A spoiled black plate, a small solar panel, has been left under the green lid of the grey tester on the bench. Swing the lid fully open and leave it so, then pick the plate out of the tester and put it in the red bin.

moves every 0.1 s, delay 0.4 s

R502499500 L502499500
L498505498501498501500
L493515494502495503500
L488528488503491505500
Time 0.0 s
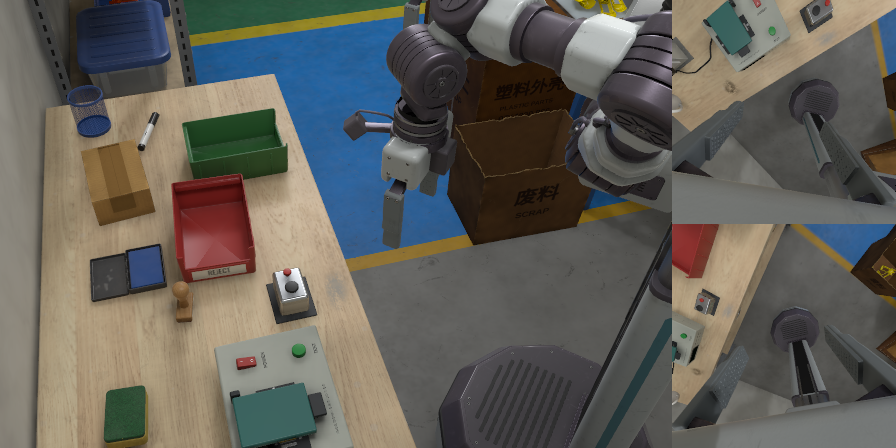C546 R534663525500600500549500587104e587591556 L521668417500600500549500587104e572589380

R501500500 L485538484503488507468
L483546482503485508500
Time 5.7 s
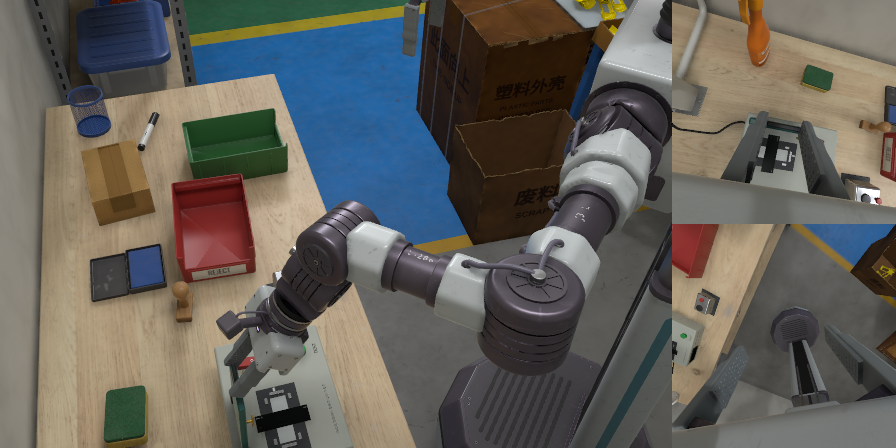C546 R534663525500600500549500587104e587591556 L457715381445582485475500597040e547645360

hold
hold
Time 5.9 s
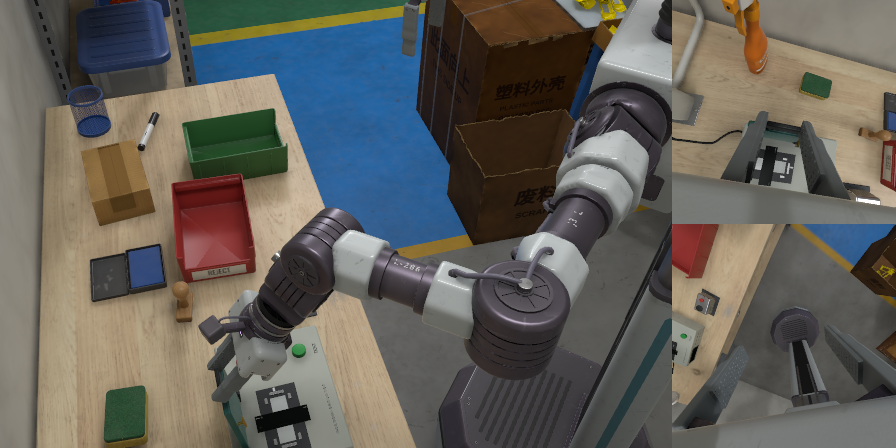C546 R534663525500600500549500587104e587591556 L452716380444582486476500597040e545649361

hold
hold
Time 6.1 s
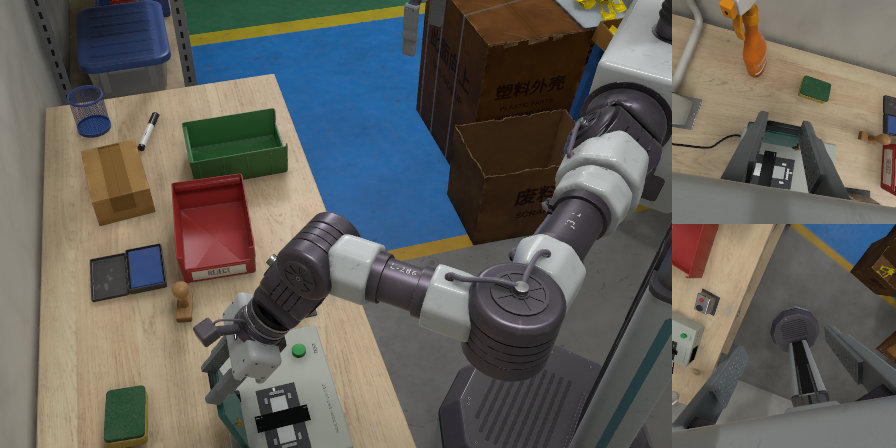C546 R534663525500600500549500587104e587591556 L450716380443581486475500597040e544650361

L501498500499500500510
hold
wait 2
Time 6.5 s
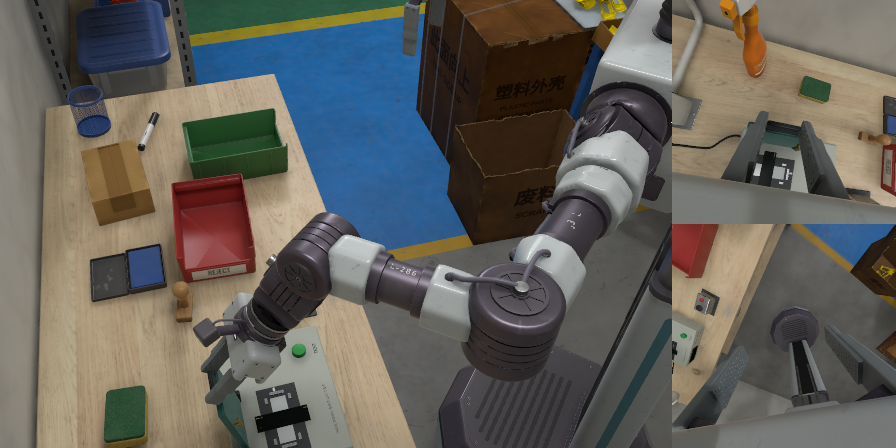C546 R534663525500600500549500587104e587591556 L450716380443581486475500597040e544651361

L508497502500499499500
L519494505501499496500
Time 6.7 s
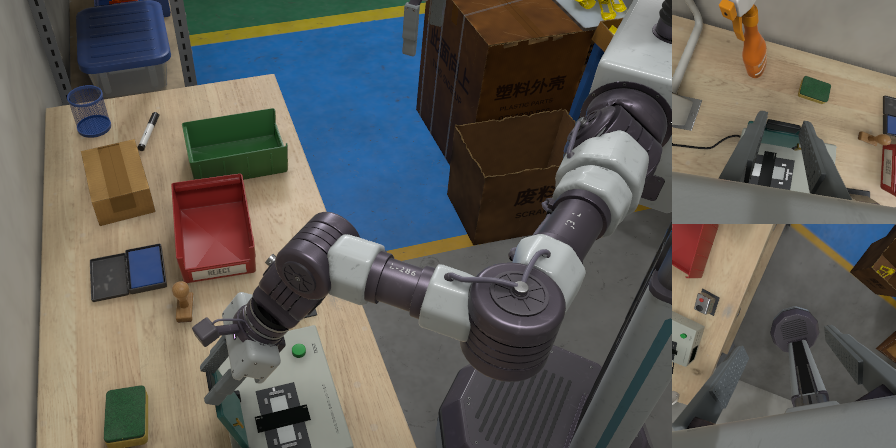C546 R534663525500600500549500587104e587591556 L450716380443581486475500597045e544651361

L531497508502500491500
L540505511503500486500
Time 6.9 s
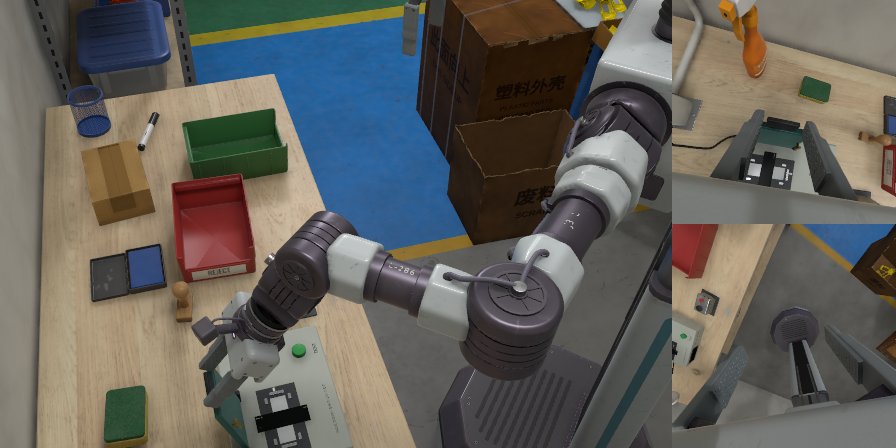C546 R534663525500600500549500587104e587591556 L450716380443581485475501597050e544651362

L542519512504499483496
L538532511505499481500
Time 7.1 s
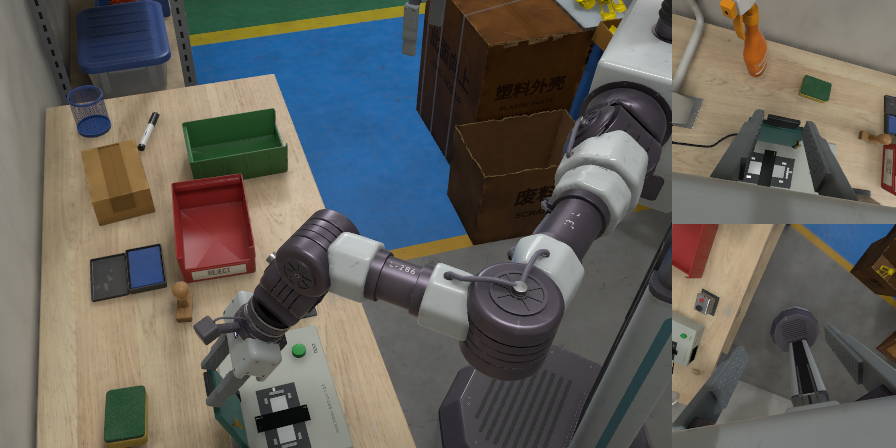C546 R534663525500600500549500587104e587591556 L451716380444582485475501597050e544651362

L530543507504499482500
L520548505504500485500
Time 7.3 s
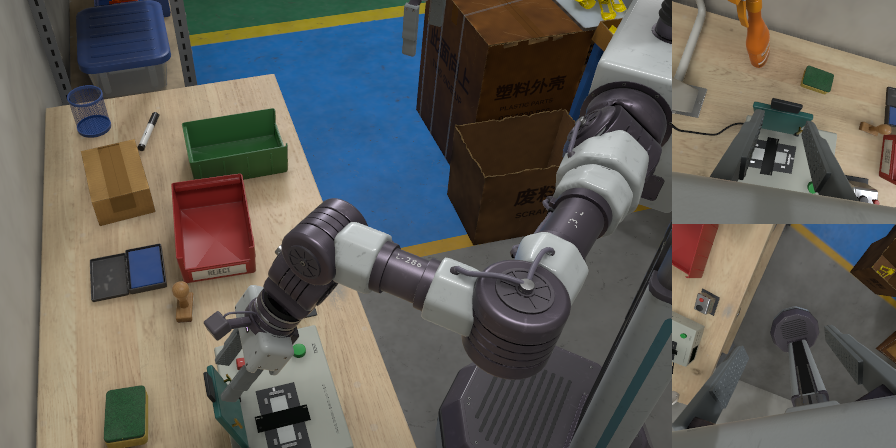C546 R534663525500600500549500587104e587591556 L458715382450585486475501597050e544649361

L513545503503500489500
L507535501502500493500
